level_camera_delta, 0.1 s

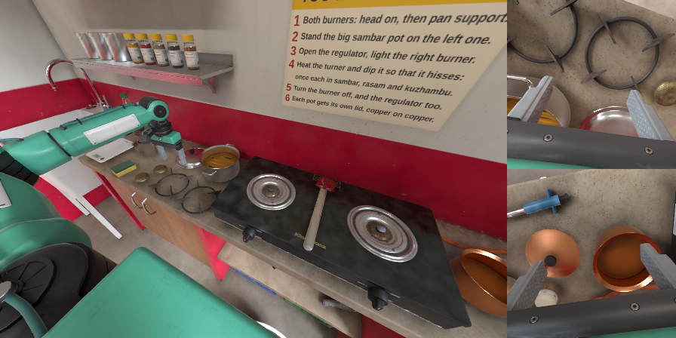R 650 368 43, 0 100 0, -89 0 45, 110. L -330 417 560, 1 100 0, -94 1 35, 87. Base. Head 27 40. Camera 1364, 0 64 76, 100 0 0

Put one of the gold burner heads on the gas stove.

R500500500 L452513523500499501500 B500500500 E499500
